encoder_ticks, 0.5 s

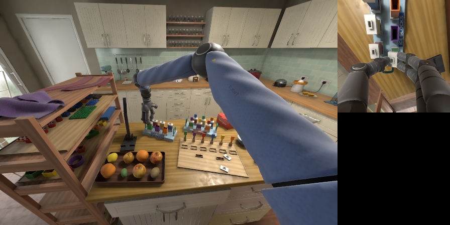R joints 113 0 -126 68 -66 33 7, 918 77 126, 0 -2 -100, -87 50 -1, 16, tips 0 -20 176, 15 17 178, -15 20 178. Torso joints 699. Base. Head -5 30. Camera 149 -10 640, 86 -8 -50, -9 -100 0
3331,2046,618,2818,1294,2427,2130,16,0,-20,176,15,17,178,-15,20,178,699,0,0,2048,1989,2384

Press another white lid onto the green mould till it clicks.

3328,2050,619,2834,1307,2406,2124,2,0,-18,175,15,15,177,-15,17,177,699,0,0,2048,1991,2384
